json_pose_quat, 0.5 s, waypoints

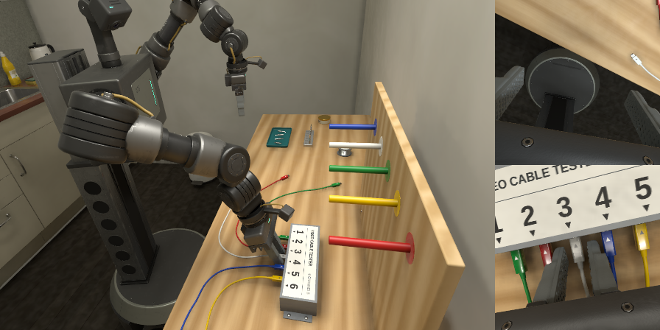R 528 -509 28, 37 -8 -93, -24 -97 -1, 23. L 457 -9 226, 0 0 -100, 0 -100 0, 110. Base. Camera 495 -1017 604, -3 85 -53, 100 -2 -9
{"right": {"position": [0.528, -0.509, 0.028], "rotation": [0.019, 0.974, -0.119, 0.192], "gripper": 0.023}, "left": {"position": [0.457, -0.009, 0.226], "rotation": [0.001, -1.000, 0.000, 0.000], "gripper": 0.110}, "base": [0.000, 0.000, 0.000]}

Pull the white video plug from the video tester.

{"right": {"position": [0.525, -0.508, 0.028], "gripper": 0.000}, "left": {"position": [0.457, -0.008, 0.226]}}
